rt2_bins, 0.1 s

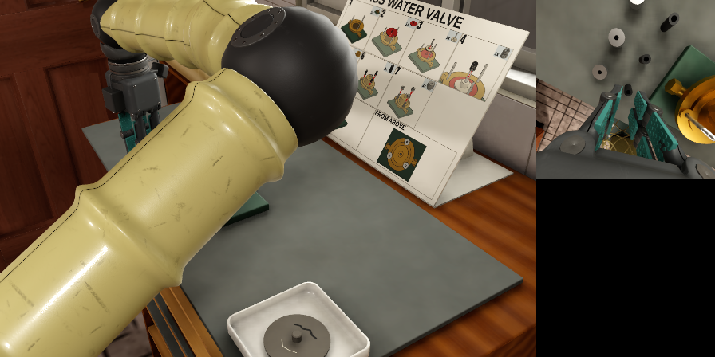R 675 137 947, 0 0 -100, -9 -100 0, 23. Camera 196 -589 1405, 63 57 -53, 65 -76 -5

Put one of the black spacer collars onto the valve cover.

0 128 128 125 128 128 128 204
